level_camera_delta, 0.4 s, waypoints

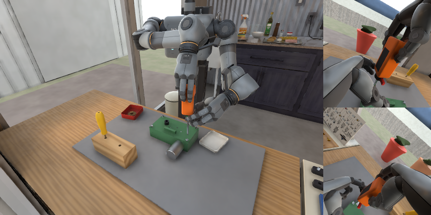R 82 268 514, 2 100 1, -33 1 -94, 36, tips 18 20 124, 26 73 125, 6 72 125, -14 43 56. L 104 361 533, -81 51 28, 33 -1 95, 80, tips 17 1 124, 28 -97 125, 6 -95 125, -13 -40 66. Camera 548, -2 53 85, 100 4 0

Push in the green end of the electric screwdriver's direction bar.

R498499499500500500486t502531491i499484496m500485495r500500500 L518500487500501501499t500500500i500503501m500500500r500500500
